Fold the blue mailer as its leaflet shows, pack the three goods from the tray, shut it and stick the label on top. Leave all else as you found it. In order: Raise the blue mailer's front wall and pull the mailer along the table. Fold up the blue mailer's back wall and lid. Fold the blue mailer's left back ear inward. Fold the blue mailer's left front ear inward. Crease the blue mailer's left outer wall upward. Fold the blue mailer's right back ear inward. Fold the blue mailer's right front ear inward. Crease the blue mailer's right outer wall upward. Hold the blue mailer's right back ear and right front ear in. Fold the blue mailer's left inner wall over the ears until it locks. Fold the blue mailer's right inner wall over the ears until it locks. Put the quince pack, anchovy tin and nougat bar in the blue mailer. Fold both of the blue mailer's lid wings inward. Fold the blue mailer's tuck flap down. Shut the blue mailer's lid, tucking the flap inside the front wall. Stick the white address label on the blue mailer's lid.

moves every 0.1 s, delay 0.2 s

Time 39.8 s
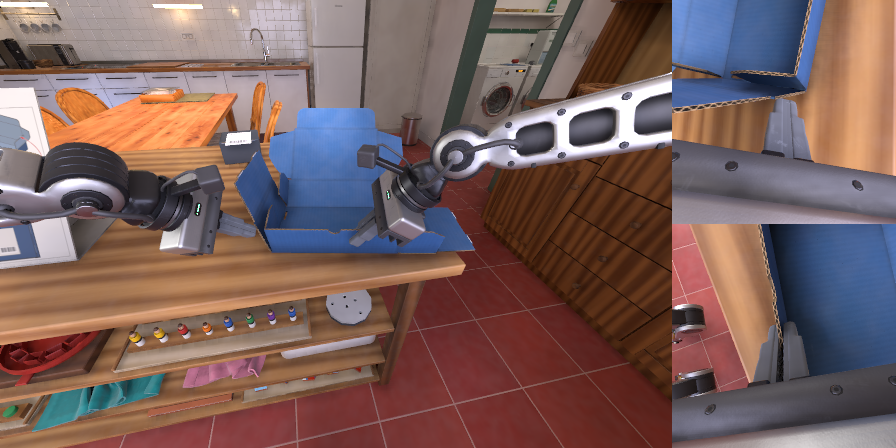C537 R508574333445582517501480598003e595503288 L462570331547575546500552415000e379519264 E500538

L537481499482502496500e526475532
L546499507482502496500
L547517511484502496500
L542527511488501497500
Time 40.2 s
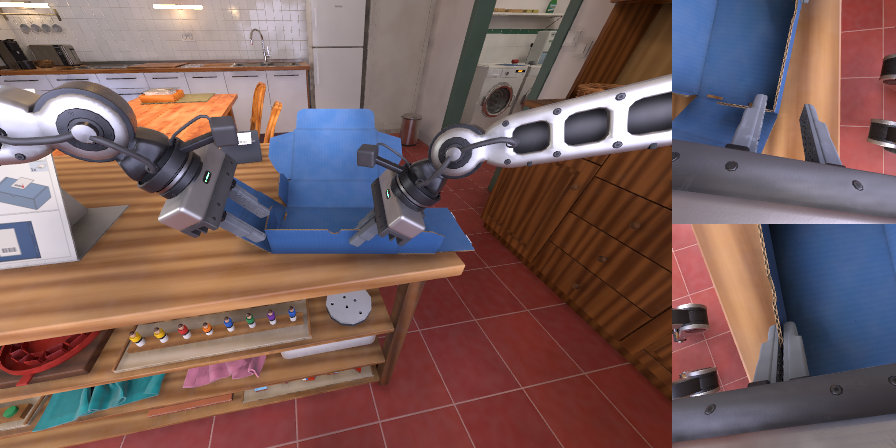C537 R508575333445582516501481598003e595503288 L477563329552582524500528404035e389510276 E500538

L532529509494500498500
L522526506
L511516504
L503506502
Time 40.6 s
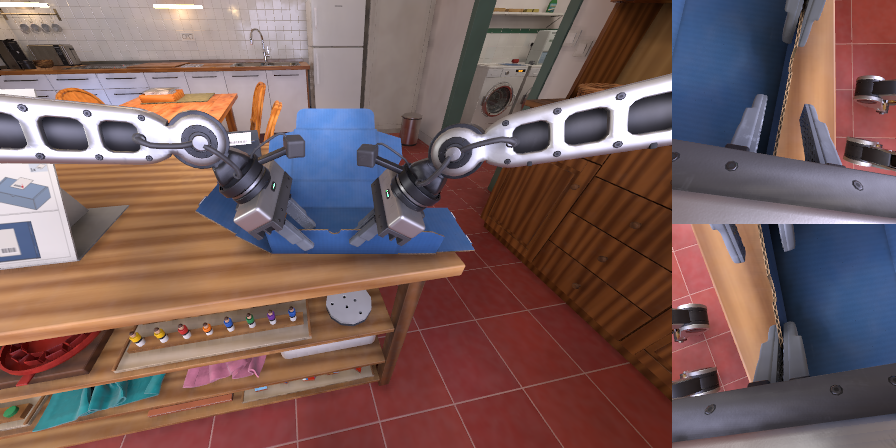C537 R508575333445582516501481598003e595503288 L491574333554583514500517401035e401513290 E500538

L499501500500500500500
L499500500500500500480
hold
hold
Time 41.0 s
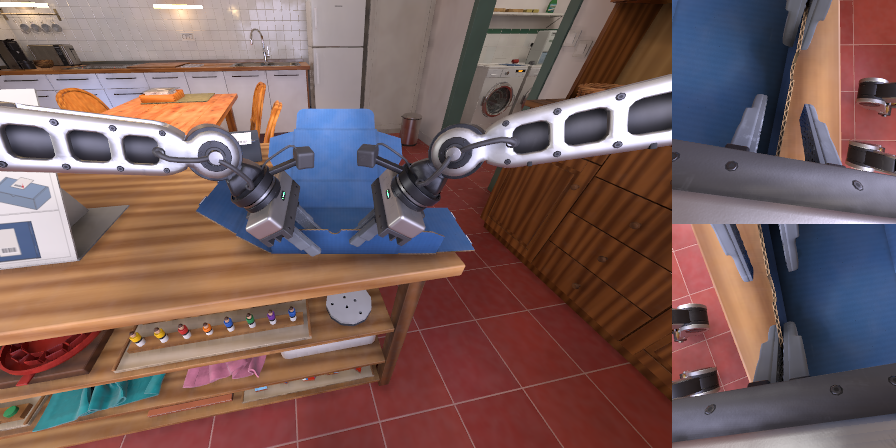C537 R508575333445582516501481598003e595503288 L492576333554583514500517402027e401513290 E500538

hold
L500501500500500500485
hold
hold
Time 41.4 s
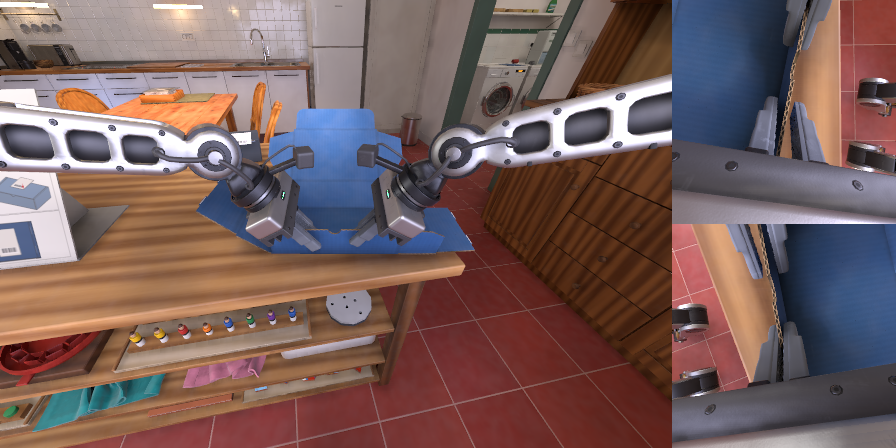C537 R508575333445582516500481598003e595503288 L492575334555582515500518402003e401513290 E500538

hold
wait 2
R501504499498500500537
hold
R500501500500500500500
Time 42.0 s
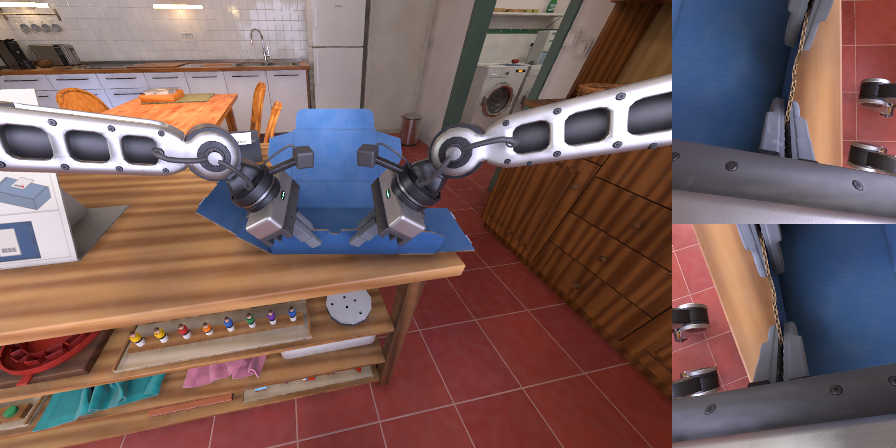C537 R509576333445582515500482598021e595504288 L492575333555582515500518402003e401513290 E500538

hold
R508490500499500501500
R523475501498501504500
R537468505498502506500
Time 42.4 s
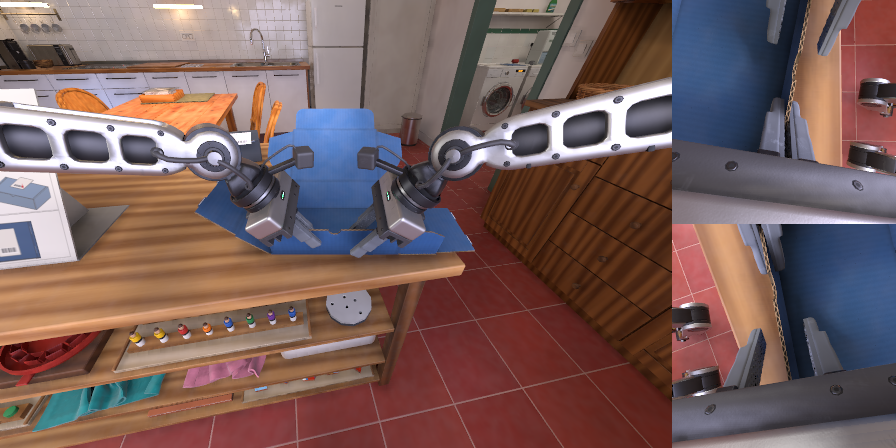C537 R510574333445582514500483599040e596504287 L492575333555582515500518402003e401513290 E500538

R543472510498502507500
R545481518497501507540 L499501500499502500500
R546490524497501507540e518518488 L498501499499504500500
R544498528498501506534 L496500498499506500500
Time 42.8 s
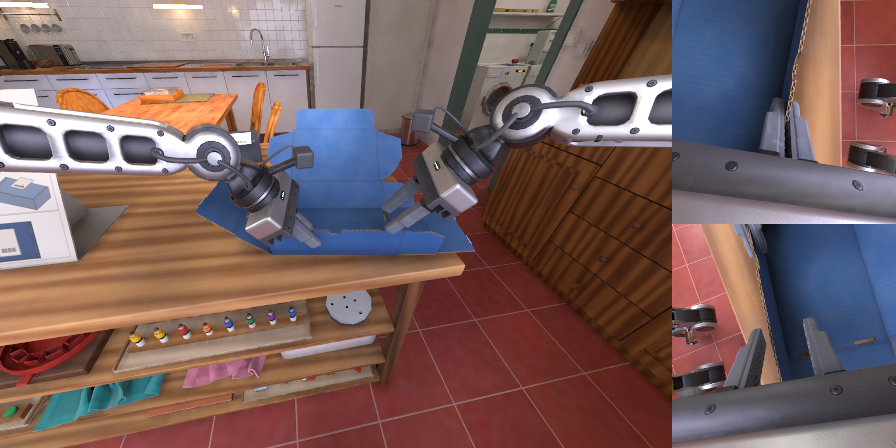C537 R528562337437577514505486599052e610511277 L492575333555582514499518402003e401513290 E500538

R542504530498502506500 L495500498500507500500
R540510533498502506500 L496500499500507500500
R537516535498502506500 L496500499500506500500
R532522536498502506500 L497501498499505500500
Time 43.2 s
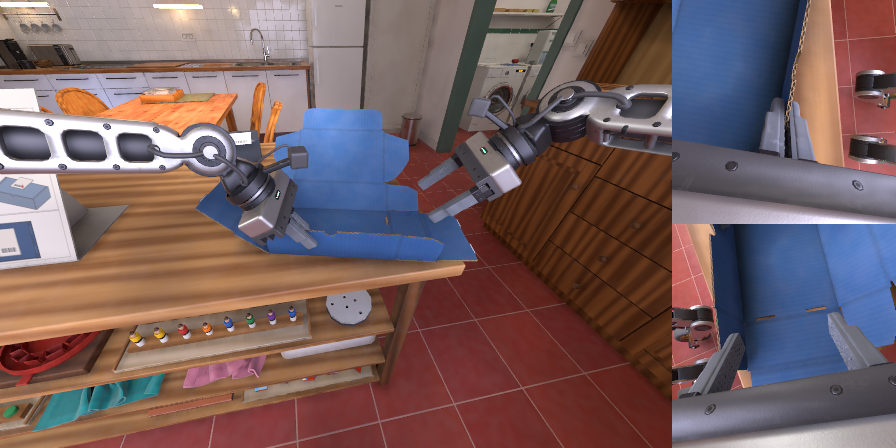C537 R547563350430571513508490599086e613519277 L490575332556583509490518402003e399516290 E500538

R528527536498502507500 L498504499
R516531535497502509500 L500504500
R500533532496503511500
R480526524497503510500
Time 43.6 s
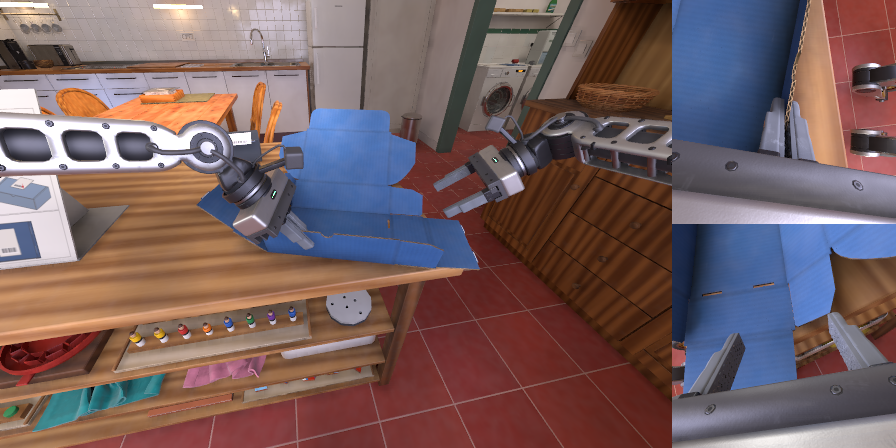C537 R558575365423563511511496599086e606530288 L489575332556583507486518403003e399517290 E500538

R462513513
R463502506e491497507
R481499502 Le502498501
R497500501499501500500
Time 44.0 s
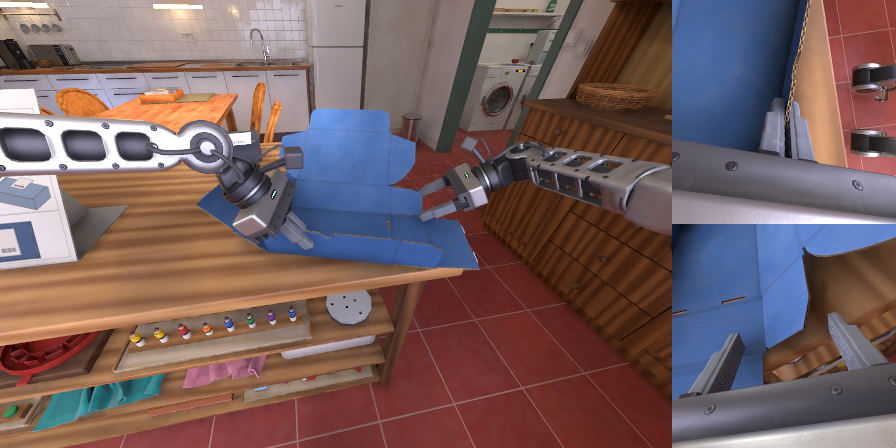C537 R545581372418556511513499599086e597536295 L489575332556583507486518403003e399517290 E500538

hold
hold
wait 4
R500496493
R498492484500500499500
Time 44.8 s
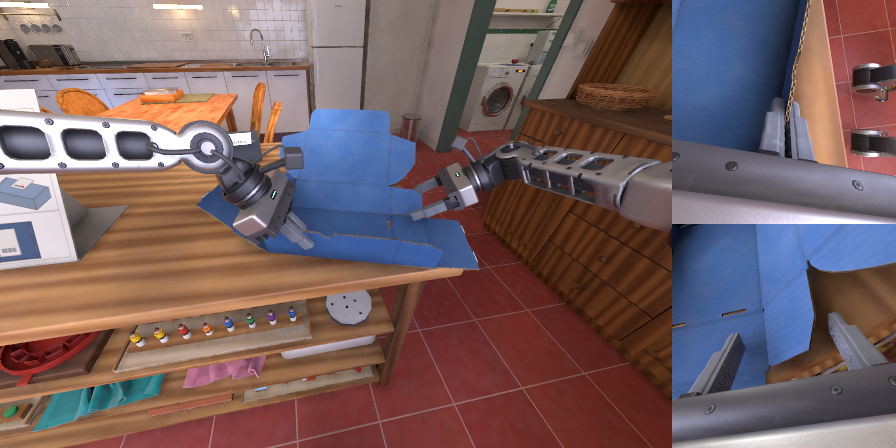C537 R545581372418556512514500599086e597536295 L489575332556583507486518403003e399516290 E500538

R497486477500500497500
R495482474500500496500
R491483473499499496500
R486485474499499495500
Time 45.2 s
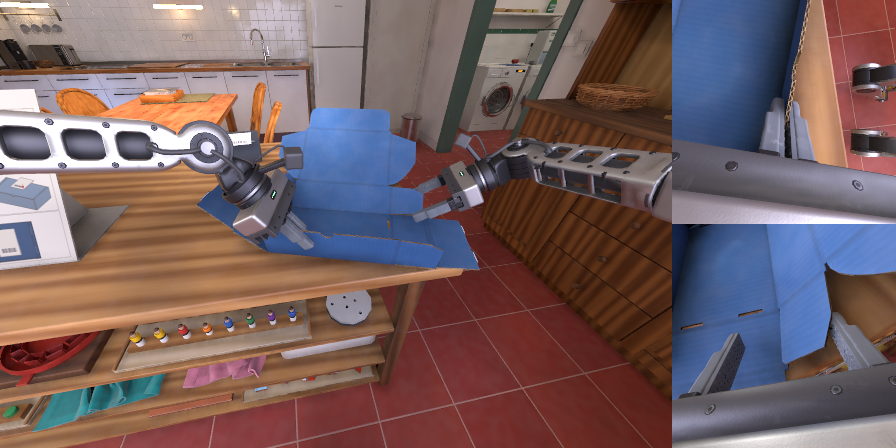C537 R544577364419558512515500599086e606529288 L489575332556582507486518403003e399516290 E500538

R479489478499500495500e504480492
R472492483499500495500
R468497491499499495500
R466502498499499495500
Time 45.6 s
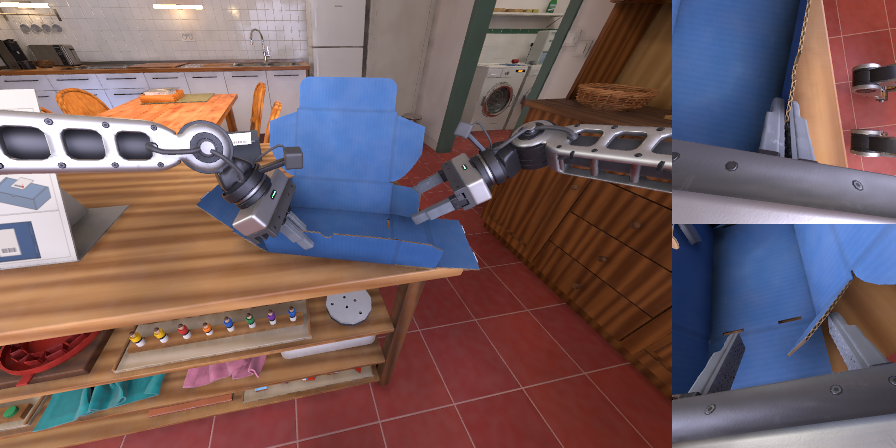C537 R537571354424564512515500599086e608521284 L489575332556582507486518403003e399516290 E500538

R468509507499499495500
R471515514499499495500
R478521518499500495500
R485522517500500495500
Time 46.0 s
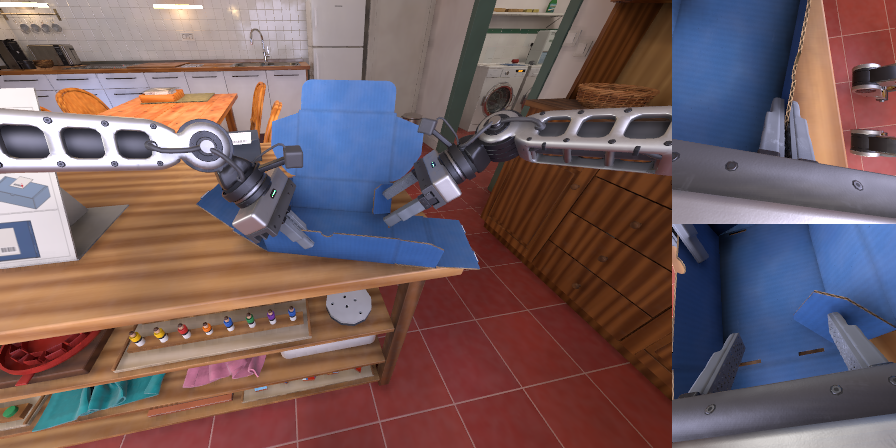C537 R523572355429570510514500599086e599518292 L489575332556582507486518403003e399516290 E500538

R493515510500500497500
R497507503
hold
R502501498
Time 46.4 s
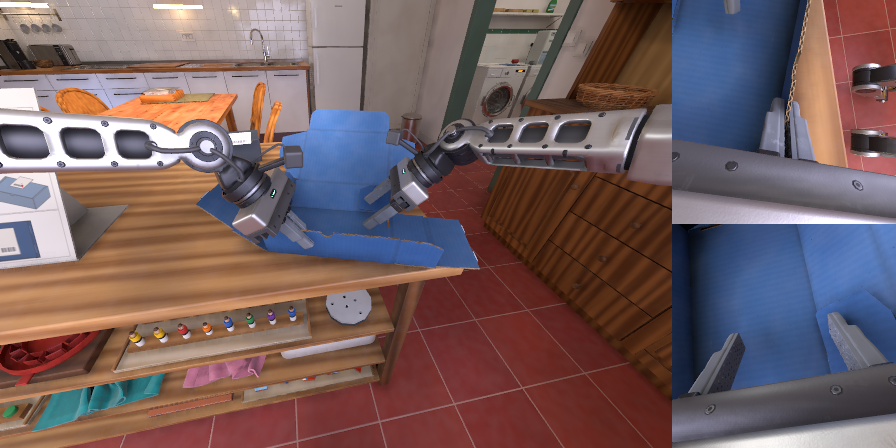C537 R517579360433574510514499599086e592520297 L489575332556582507486518403003e399516290 E500538

R517496488500500499500
R534490478502500497500e531485475
R543489473503500497500e536484468
R543492472502500497500
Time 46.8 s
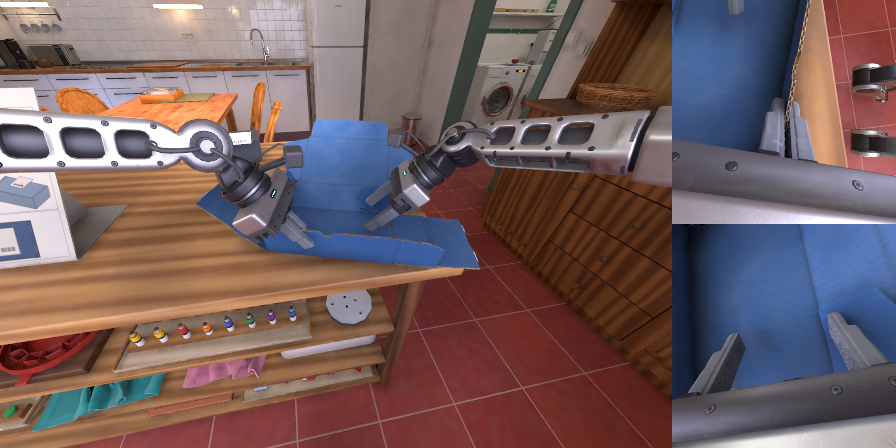C537 R522578357434575511514498599085e599517291 L489575332556582507486518403003e399516289 E500538

R542495469501500498500
R539496465501500498460e536507459
R532498460502500497460e534514457
R525499457502500496460e530518456
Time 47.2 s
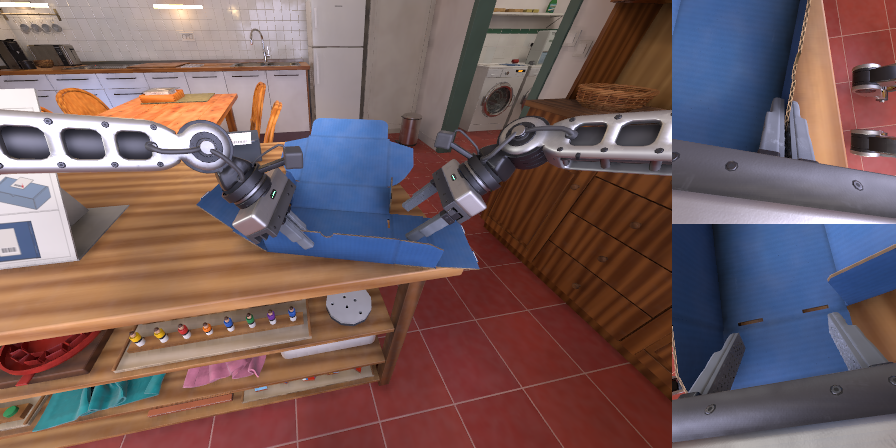C537 R540575343437577514514494599086e615516275 L489575332556582507486518403003e399516290 E500538

R512501454502500496460e524519459
R498504456503500496460e516516468
R478505473503500496500
R466505496502500496500
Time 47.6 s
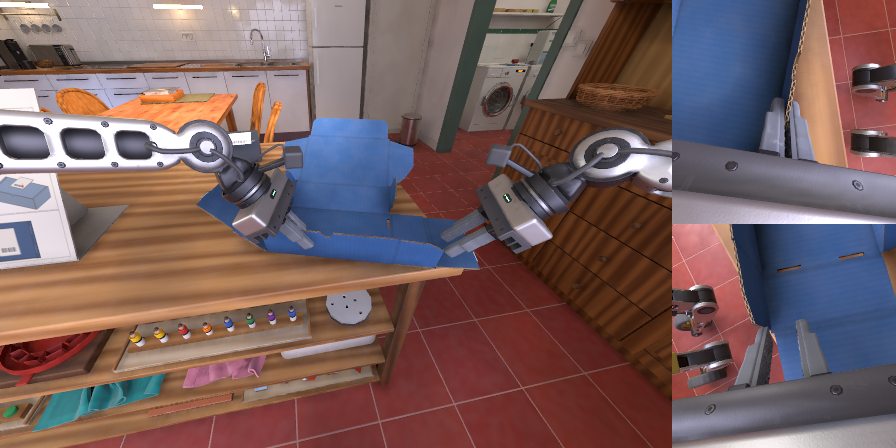C537 R548575324441579517514490598000e625524257 L489575332556582507486518403003e399516290 E500538

R477501519
R494496533
R495494536
R487494533498500501500e480490528
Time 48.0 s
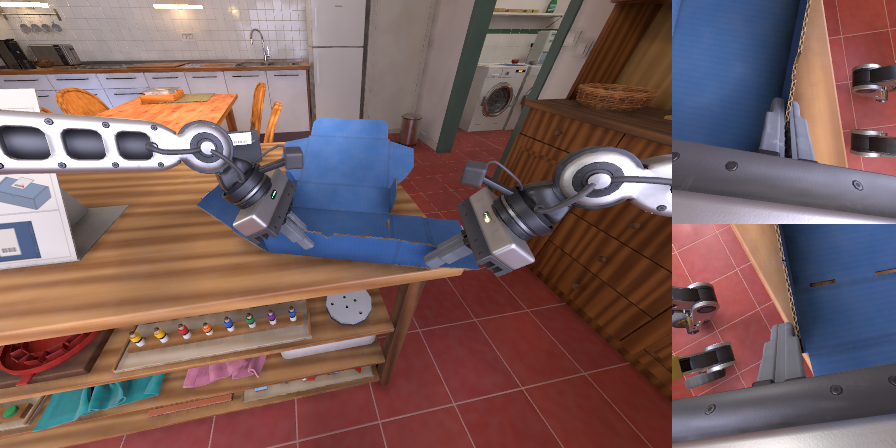C537 R539576325445581519514487598000e620520267 L489575332556582507486518403003e399516290 E500538

R478496526495500501500
R471497519492500501500
R466500508490500501500
R465502497490500501500
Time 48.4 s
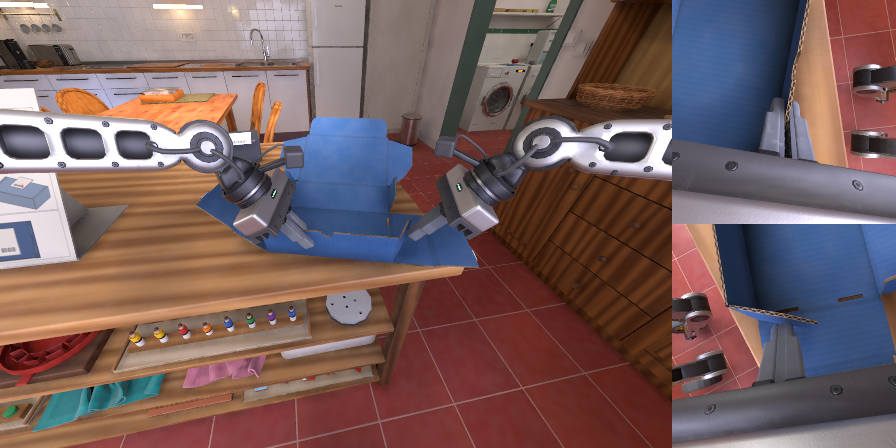C537 R532573338444582514513492599000e610516280 L489575332556582507487518402003e399516290 E500538

R468503486493501502500
R474504480495501501500
R486503486
R495502495
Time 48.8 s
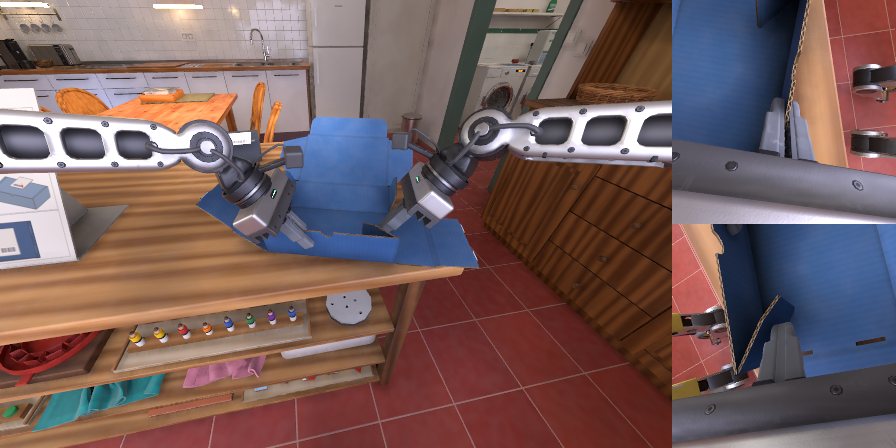C537 R518574335443582504514506599000e603515287 L489575332556582507486518403003e399516290 E500538

hold
R502501501
R515498512503499500500
R531496522506500500500e512503490
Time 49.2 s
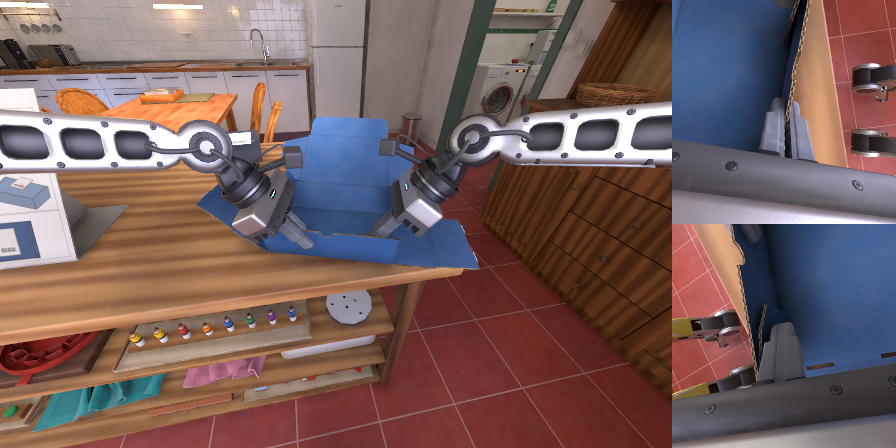C537 R515575333443582503514506599000e602515288 L489575332556582507486518403003e399516290 E500538

R541497515510500499500e522502479
R542499502512500498500e528503471
R527500497508500499500
hold
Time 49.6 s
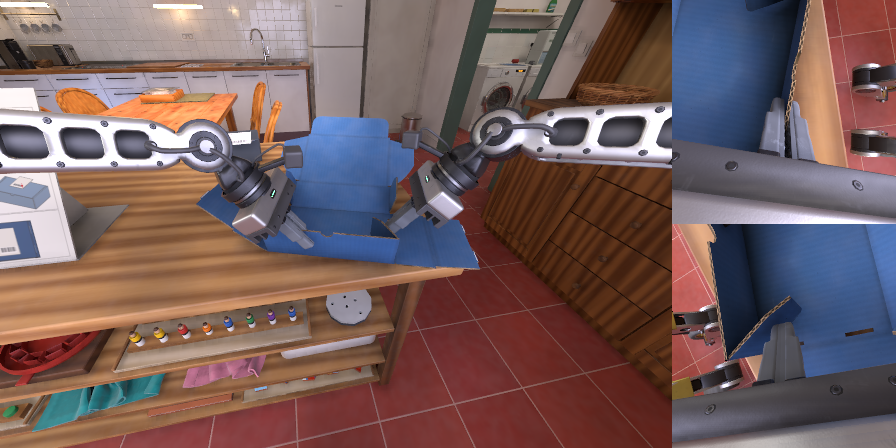C537 R529573338444582512514495599000e611516279 L489575332556582507486518403003e399516289 E500538

hold
hold
hold
hold
